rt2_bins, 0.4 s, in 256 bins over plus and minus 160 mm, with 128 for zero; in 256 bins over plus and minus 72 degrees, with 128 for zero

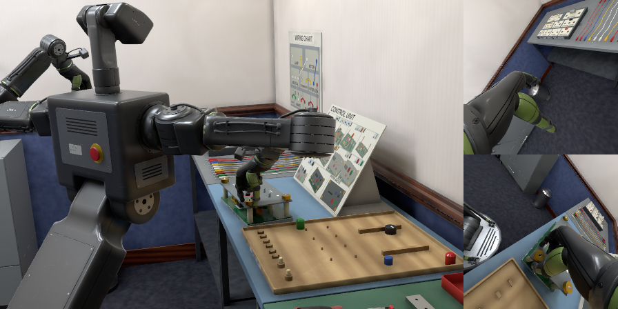R 306 -207 80, 0 1 -100, 29 96 1, 24, tips 15 22 125, 15 78 125, 6 43 74, -10 41 64, -22 39 58. L 298 500 322, 0 0 -100, -94 -35 0, 96, tips 15 12 123, 21 -106 124, 4 -106 125, -13 -107 122, -28 -104 102. Base. Camera -821 -1066 579, 75 61 -25, 62 -78 -5

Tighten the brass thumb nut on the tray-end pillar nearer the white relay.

0 124 122 153 128 128 130 198 128 131 128 128 122 128 128 128 128 128 127 128 129 128 129 128 128 128 128 128 128 0 128 128 128 128 128 128 128 128 128 128 128 128 128 128 128 128 128 128
